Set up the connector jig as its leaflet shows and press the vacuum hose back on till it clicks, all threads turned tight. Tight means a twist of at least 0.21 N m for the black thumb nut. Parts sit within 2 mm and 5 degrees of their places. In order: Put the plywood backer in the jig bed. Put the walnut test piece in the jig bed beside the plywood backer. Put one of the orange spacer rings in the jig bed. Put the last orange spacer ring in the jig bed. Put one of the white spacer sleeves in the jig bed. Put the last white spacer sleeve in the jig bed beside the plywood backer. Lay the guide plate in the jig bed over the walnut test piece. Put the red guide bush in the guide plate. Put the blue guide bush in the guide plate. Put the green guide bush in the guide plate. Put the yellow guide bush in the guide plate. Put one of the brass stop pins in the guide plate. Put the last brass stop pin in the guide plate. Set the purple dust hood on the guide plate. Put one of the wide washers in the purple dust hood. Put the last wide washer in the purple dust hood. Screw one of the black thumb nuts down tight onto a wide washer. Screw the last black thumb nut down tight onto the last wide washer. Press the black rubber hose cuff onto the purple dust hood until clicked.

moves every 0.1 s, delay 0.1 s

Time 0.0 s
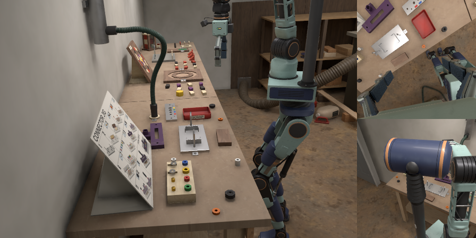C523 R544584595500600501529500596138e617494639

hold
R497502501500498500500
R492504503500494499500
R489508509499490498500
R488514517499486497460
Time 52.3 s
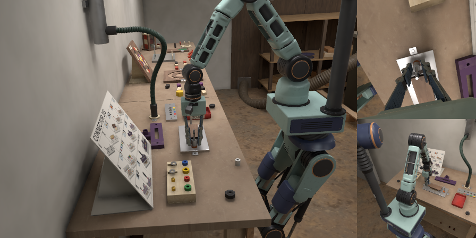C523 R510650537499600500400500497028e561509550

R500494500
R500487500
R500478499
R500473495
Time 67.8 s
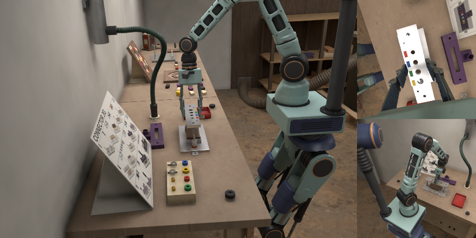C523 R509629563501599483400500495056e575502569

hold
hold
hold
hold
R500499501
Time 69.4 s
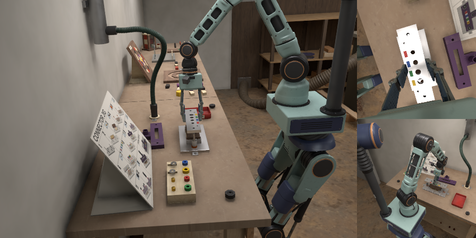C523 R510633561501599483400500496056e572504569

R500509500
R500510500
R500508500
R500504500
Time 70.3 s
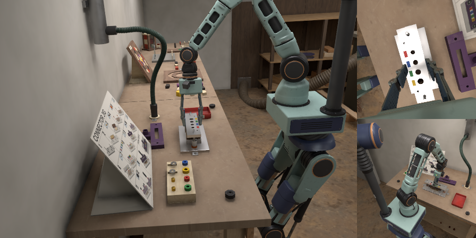C523 R509639560501599483400500496056e569505570

R500512500
R500514500
R500511500
R501505501
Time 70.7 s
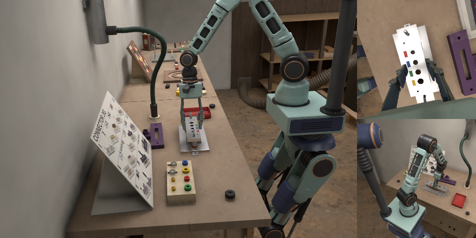C523 R509644560501598483400500496056e566507571

hold
hold
R500501500
R500502500500500500510
R500502500500500500508
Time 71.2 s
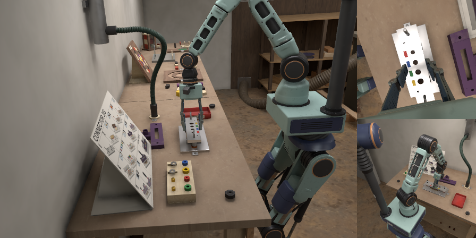C523 R509644561501599483400500496056e565508571

hold
hold
R500497500
R500494500
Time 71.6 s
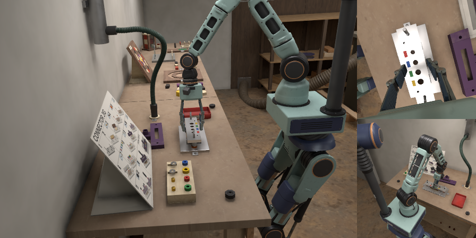C523 R509645561501599483400500496064e565508571

R500490499
R500487498
R499485489501501500500
R499486475502503500500
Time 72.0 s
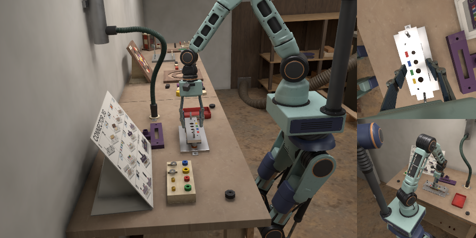C523 R509640560501599483400500496064e567506571

R498489461502505500500
R497492453502506500500
R497493449503506500500
R497494448503506500500
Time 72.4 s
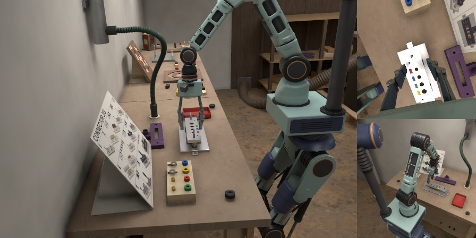C523 R507635542499599487400500504064e570504562

R498496448503507500500
R497497449502507500500
R498497447502506500467
R498498448502506500500e496507469
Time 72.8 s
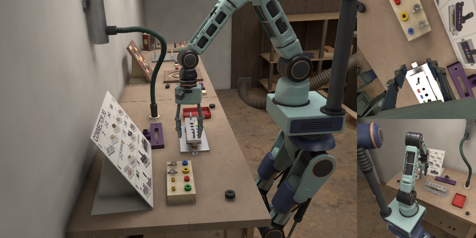C523 R505633519498600491401500514064e568505550

R497498448503507500500
R497499447503507499500
R498499447502507499500
R497500449502506500500
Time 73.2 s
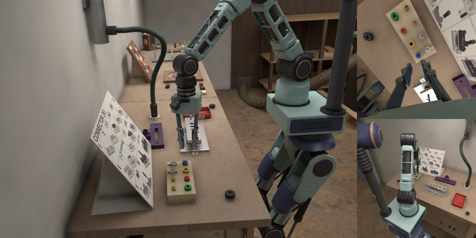C523 R503633499499600496403500523030e565510536

R497502449502506500500
R498504452502506500500
R498506463502505500500
R499508476501503500500
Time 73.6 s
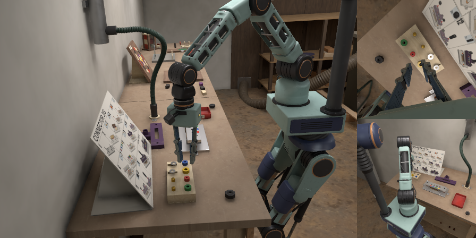C523 R501633477499600500405499532031e561518523

R499507489
R499503496
R500500499
hold
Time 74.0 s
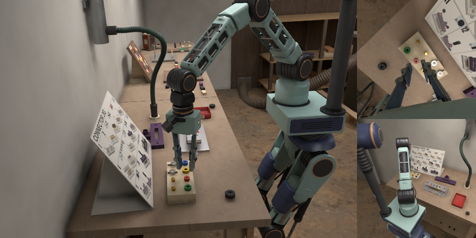C523 R500636470499600501406499535031e559522518

hold
R501510501500501500500
R501521501500502500500
R501525501500502500500
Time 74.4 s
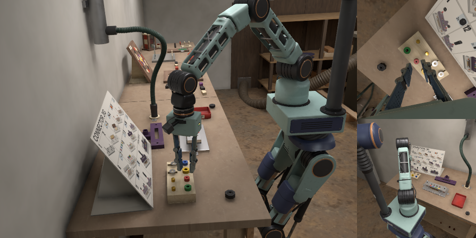C523 R501639470499600501406499535031e559522518

R501521500
R501514500
R500507500500500500479
R499502500500499500500
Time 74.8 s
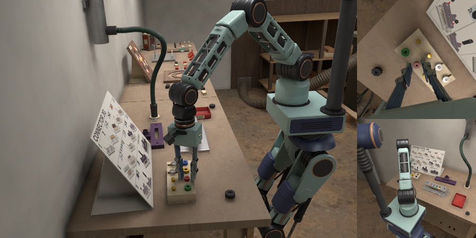C523 R501647470499600501407499537031e557526516

R499501500500498500500
R500500500500498500500
hold
hold
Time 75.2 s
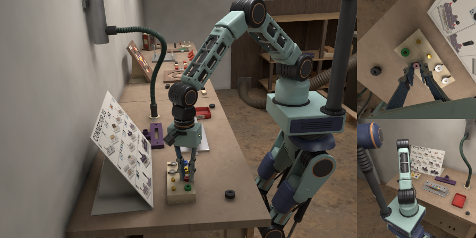C523 R501647470499600501406499535017e556526516

hold
hold
R500496500
R500491500
R500485500
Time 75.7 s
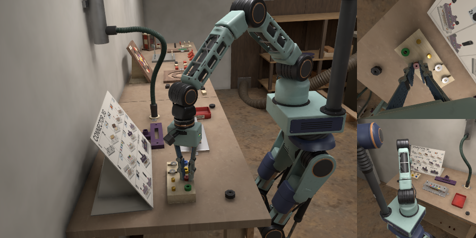C523 R501646470499600501406499534017e557526516

R500481502
R501480511500498500500
R502482522500495501500
R503483536500492502500
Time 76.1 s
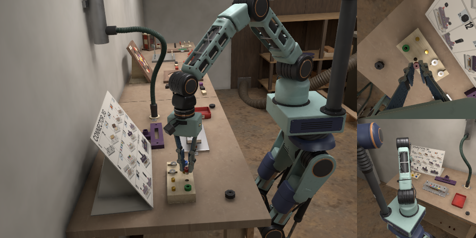C523 R501639472499600501406499533017e559522519

R504484546501490503500
R504485551501490503500
R504486552501489503500
R504488553502489503500
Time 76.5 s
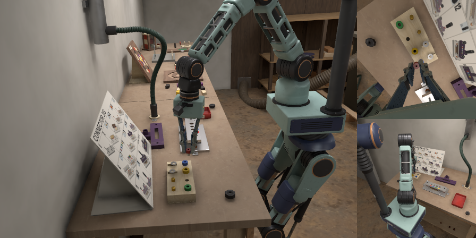C523 R504631494494600501402494518017e566511531

R504489554502489503500
R504490553501489503500
R504491553500489503500
R505494553500489503500
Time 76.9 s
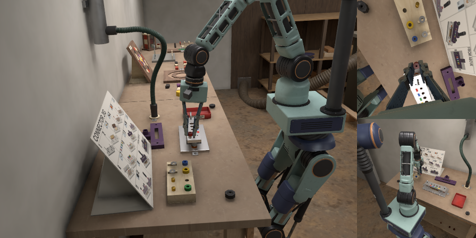C523 R507627517489599500401489501017e575502544

R505497553501489503500
R504504551501489502500
R503511548500490502500
R502519539500492502500
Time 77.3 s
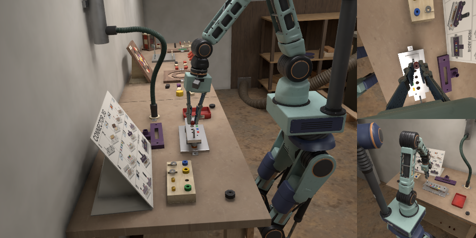C523 R510627540485599498402485484017e583498554

R502524526500494502500
R501524514
R501519506
R501511502
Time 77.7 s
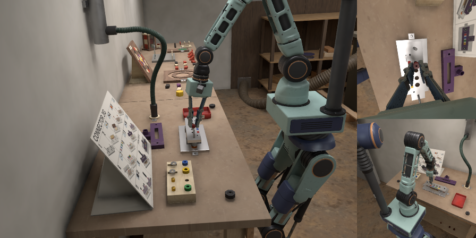C523 R511635549483598496404482478017e579499559

R500503500
hold
R500499500500499500500
hold
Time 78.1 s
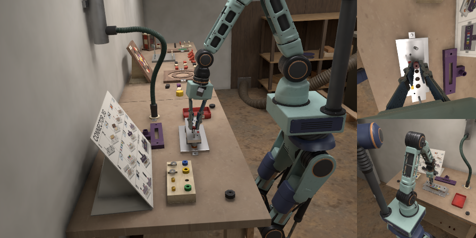C523 R511638550483598496404482478017e577500559

R500500500500500500500
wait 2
R500501500
R500503499
R500503499
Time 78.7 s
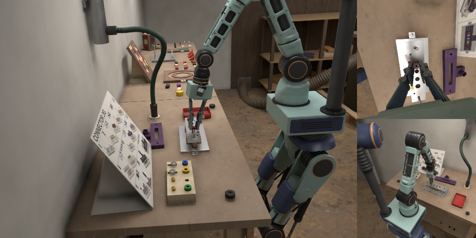C523 R511639550483598496404482477017e577500559

R500502500
R500502500
R500503500
R501503500
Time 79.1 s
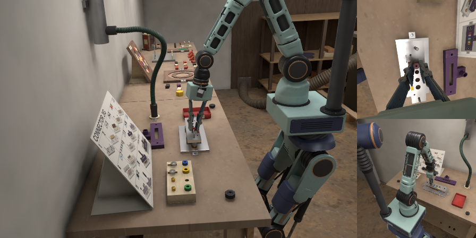C523 R511640550483598496404482477017e576501559

R501502500
R500501500501500496500e495502494
R499501500502500492500
R497500499503500491500
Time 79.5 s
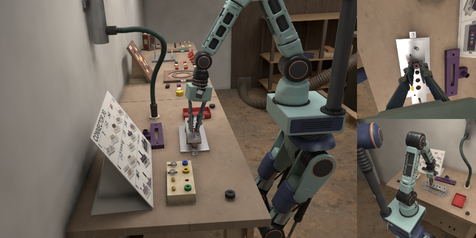C523 R511640550487599497404487477017e574501558

R497500499503500492500
R498501499502500494500
R498502500501500496500
R499501500
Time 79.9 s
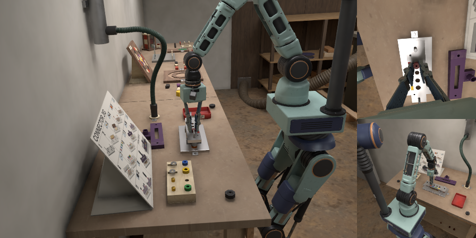C523 R510641550498600500403498477017e569504556

R499500500500500499500
hold
R500500500
hold
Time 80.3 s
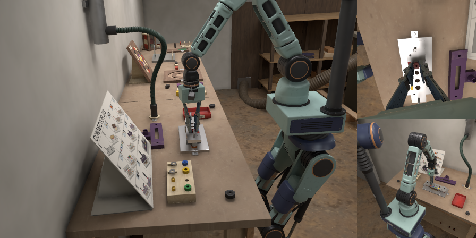C523 R510641550500600500403500477017e567505556

R500502500
R500504500
hold
R500501500500500500510
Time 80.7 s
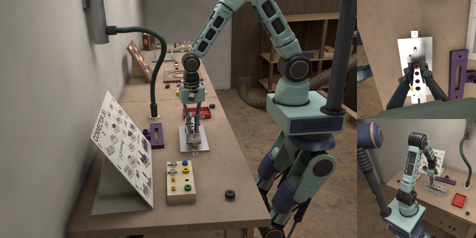C523 R510642550500600500403500477017e567505556

R500501500500500500509
hold
hold
R500499500
R500494500
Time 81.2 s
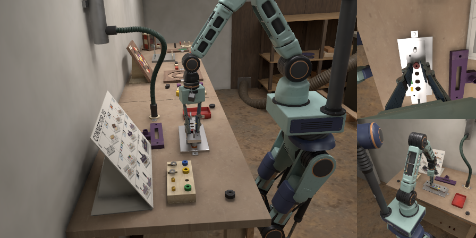C523 R510642550500600500403500477026e567505556

R500488500
R500482498500499500500
R499480494500497500500
R498481483500492500500
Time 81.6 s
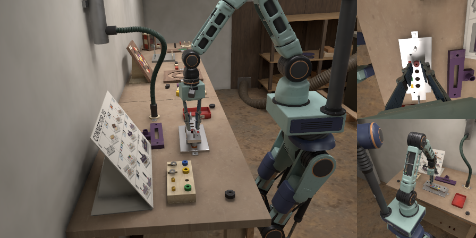C523 R510637549500600500403500476026e570504556

R497483471500485500507
R494488459500479500500
R493494450500474500500
R493499448500473500500
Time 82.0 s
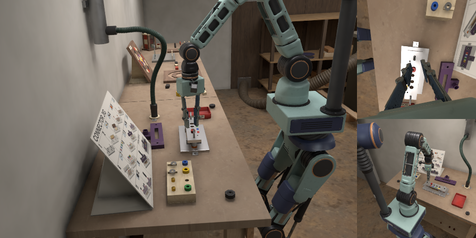C523 R508630538499600500410499456033e572502553

R493501447500473500500
R494503448500473500500
R494505449500473500500
R494508452499475500500
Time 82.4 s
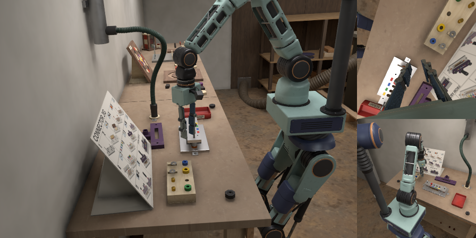C523 R503630515500600501435501424033e565507547

R494510458499479500500
R496512470499485500500
R498511483499491501500
R499506494
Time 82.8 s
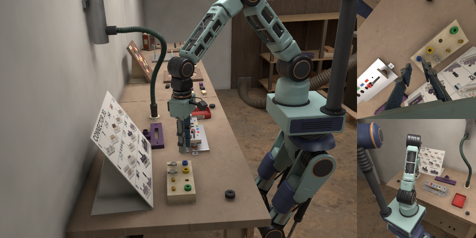C523 R500634497500600501463501407033e557514540

R500502499
hold
hold
hold
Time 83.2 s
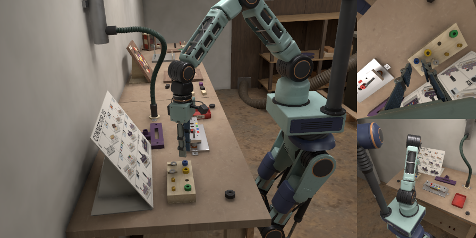C523 R500636495499600500466500406033e556515540

hold
R499510500500499500500
R499521500500498500500
R499525500
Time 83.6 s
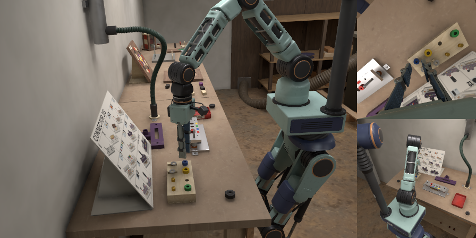C523 R500639495499600500466500406033e556516540

R500521500
R500514500500500500500
R500507500500500500479
R500502500500501500500
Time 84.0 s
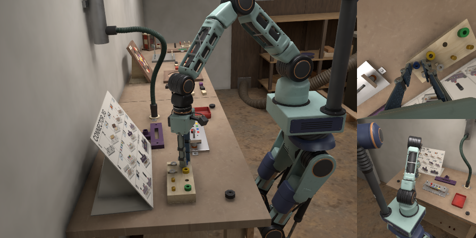C523 R500647495499600500467500406033e552520538

R500500500500502500500
Re502499496
hold
hold
